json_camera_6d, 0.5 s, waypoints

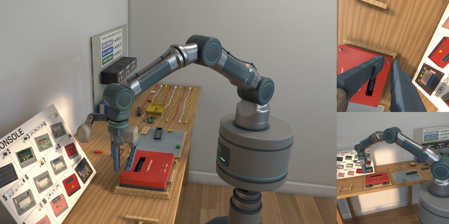R -166 185 1130, -5 94 35, -99 -10 13, 22. Base. Camera 660, 4 -94 -35
{"arm": {"position": [-0.166, 0.185, 1.130], "rotation": [-0.151, 0.340, -0.928, -0.987, -0.097, 0.126], "gripper": 0.022}, "base": [0.000, 0.000, 0.000]}

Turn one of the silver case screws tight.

{"arm": {"position": [-0.167, 0.189, 1.128], "rotation": [-0.151, 0.341, -0.928, -0.987, -0.096, 0.126], "gripper": 0.022}, "base": [0.000, 0.000, 0.000]}
